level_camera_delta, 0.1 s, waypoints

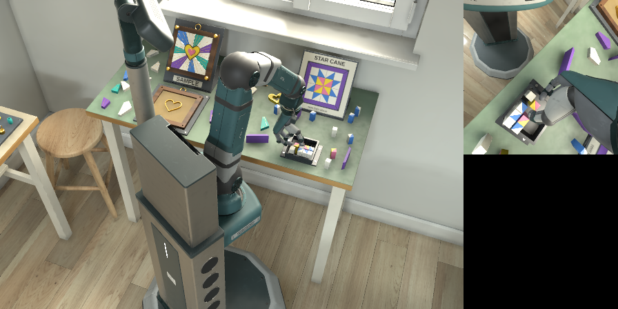R 210 1291 1181, 56 80 -22, -75 60 28, 11, tips 16 25 124, 18 61 109, 5 40 64. Base. Camera 2108, 0 75 66, 100 0 0

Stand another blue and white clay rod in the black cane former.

R500492500500500500502t499498500i500500500m500500500
